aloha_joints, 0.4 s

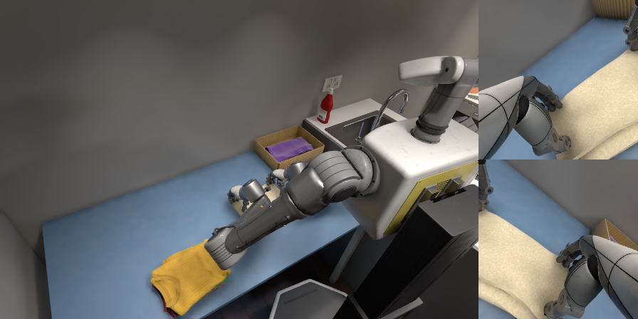R joints 37 13 -81 85 2 -70 84, 532 74 28, -2 -1 -100, 99 16 -2, 77, tips 12 7 134, 25 101 134, 6 100 134, -11 94 132. L joints 8 45 -53 106 -2 -61 77, 500 281 28, -3 -1 -100, -98 -17 3, 54, tips 13 -18 134, 25 -86 135, 7 -89 135, -11 -85 131. Torso joints 905. Base. Camera -293 676 1081, 68 -32 -66, -38 -92 5
[0.145, 0.794, -0.930, 1.858, -0.040, -1.067, 1.340, 0.52, 0.013, -0.018, 0.134, 0.025, -0.086, 0.135, 0.007, -0.089, 0.135, -0.011, -0.085, 0.131, 0.647, 0.234, -1.422, 1.490, 0.030, -1.222, 1.460, 0.74, 0.012, 0.007, 0.134, 0.025, 0.101, 0.134, 0.006, 0.100, 0.134, -0.011, 0.094, 0.132, 0.905, 0.000, 0.000, 0.000]

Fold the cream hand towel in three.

[0.133, 0.795, -0.931, 1.870, -0.053, -1.074, 1.343, 0.65, 0.012, -0.012, 0.134, 0.024, -0.094, 0.135, 0.006, -0.095, 0.135, -0.011, -0.091, 0.131, 0.636, 0.238, -1.425, 1.506, 0.019, -1.232, 1.464, 0.85, 0.010, 0.000, 0.134, 0.025, 0.101, 0.135, 0.006, 0.108, 0.135, -0.011, 0.102, 0.132, 0.905, 0.000, 0.000, 0.000]
